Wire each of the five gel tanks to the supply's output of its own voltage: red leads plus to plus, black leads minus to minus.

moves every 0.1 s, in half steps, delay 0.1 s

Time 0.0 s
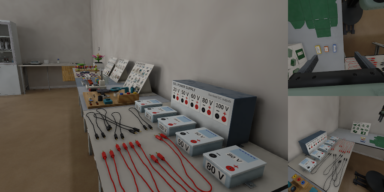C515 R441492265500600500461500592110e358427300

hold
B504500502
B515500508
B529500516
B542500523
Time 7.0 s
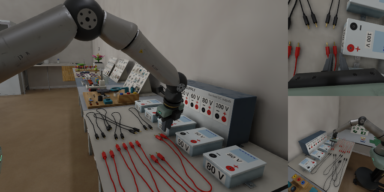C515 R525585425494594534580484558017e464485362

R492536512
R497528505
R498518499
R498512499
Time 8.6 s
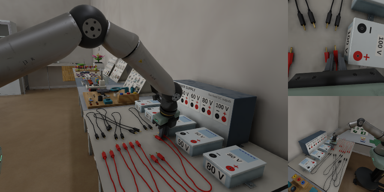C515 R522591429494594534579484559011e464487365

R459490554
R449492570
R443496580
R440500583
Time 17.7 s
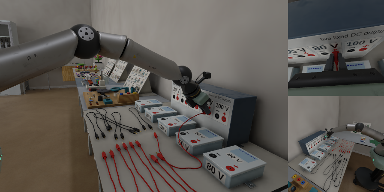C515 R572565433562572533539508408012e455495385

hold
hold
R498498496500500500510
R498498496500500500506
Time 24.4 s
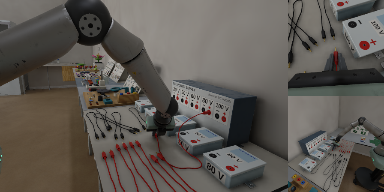C515 R516591429491577563599500514012e469485349

R506468480490494493500
R510466466483490489500
R515466455478488483500
R519468450474486481500
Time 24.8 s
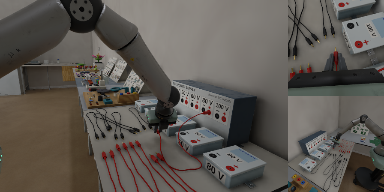C515 R518583422494584553597493521012e463477352

R519470446472484481500
R519470446472484481500
R519470446473484480500
R519470446471484478500
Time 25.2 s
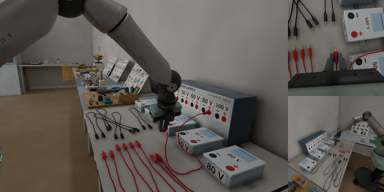C515 R522577410502594534592485535012e455470355

R522470445470484480500
R525472447472484481500
R530476448473484480500
R534484448471484478500
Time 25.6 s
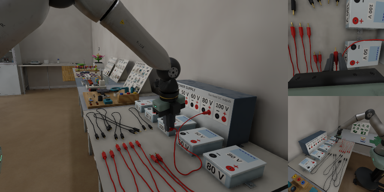C515 R528570398514598515584480550012e449465359

R538492451470484480500
R544496452472484481500
R545498453473484480500
R545498453471486478500
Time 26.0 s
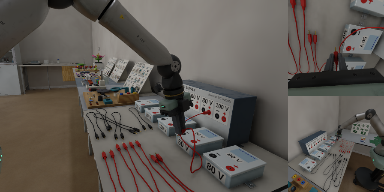C515 R537569387528596496574481565012e447466364

R545498453471486478500
R547498454473484480500
R545498453473484480500
R545498453473484480500
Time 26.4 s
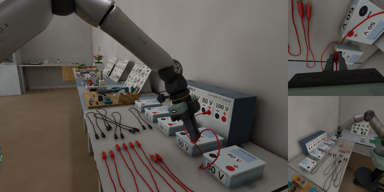C515 R547568377544588481563485576012e447469370

R545498453473484480500
R546500452471484478500
R545500453473484480500
R542504458476486482500e503538538
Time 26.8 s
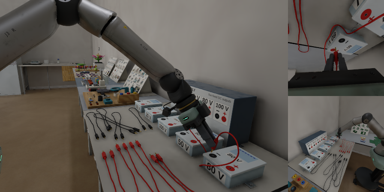C515 R557568366560574470551494586012e447475378

R537508462479490484500e505542537
R529514474484492487500e505540532
R521518483491494492500e508536524
R513518492
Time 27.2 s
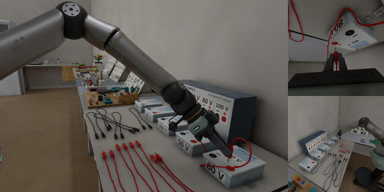C515 R564571360568565466545500589012e448483384

R505512496498500499500
R502506497
hold
hold
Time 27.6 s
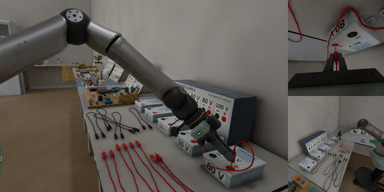C515 R565573359569564466545500590012e449486385

hold
R497502501
R496506502
R498510503
R500512500
R500510500
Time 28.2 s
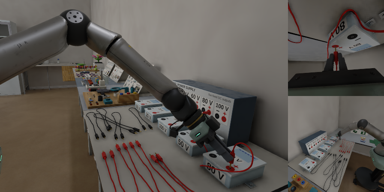C515 R565574360568564466545500589012e449487386

R500508500
hold
R499504502499500502500
hold
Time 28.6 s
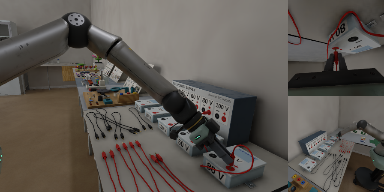C515 R565575360569564465545500589012e449488387

hold
R500508500
R498514499
R497518501
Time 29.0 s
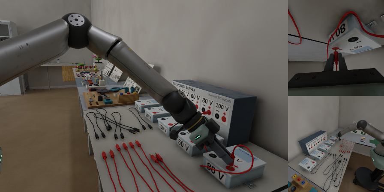C515 R565576360569564465545501589012e449489387

R497520501
R497522501
R496524499499500504500
R496524499
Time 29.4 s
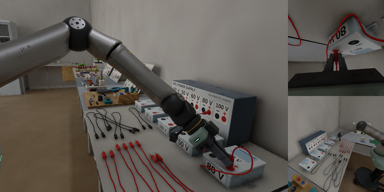C515 R564578360569563465545501590012e449491389

R496514499
R498506499
R500498500501500503500
R500496500
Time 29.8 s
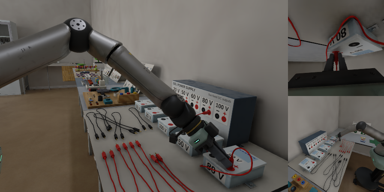C515 R565578360569564465544501590012e450490388

hold
hold
R500496500500500500510
R500496500500500500506
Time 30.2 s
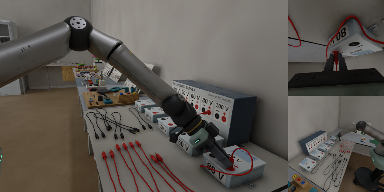C515 R565578360568564465544501590012e450490387

hold
hold
R497498501
R492494504
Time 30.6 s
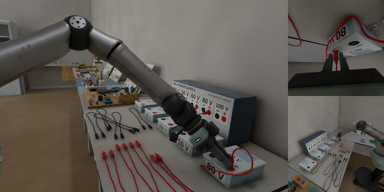C515 R565578360568564465544501590018e450489387

R483488511500498500500
R473484518498494503503
R468482527494488506500
R465484535492482509500
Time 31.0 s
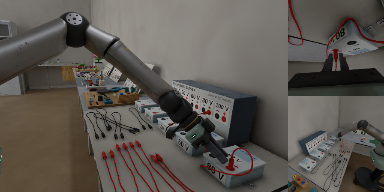C515 R560575363569565467541503591021e445485389

R464490541490476512500
R465494546488470514500
R464498548487470516500
R464498548486470517500
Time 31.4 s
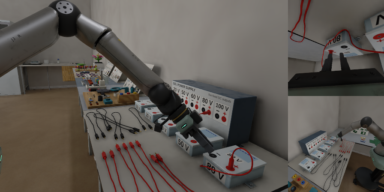C515 R552573372568569475522514597021e440477387

R465498546487468516500
R464498543487468516500
R462498547487470516500
R465496546487470516500
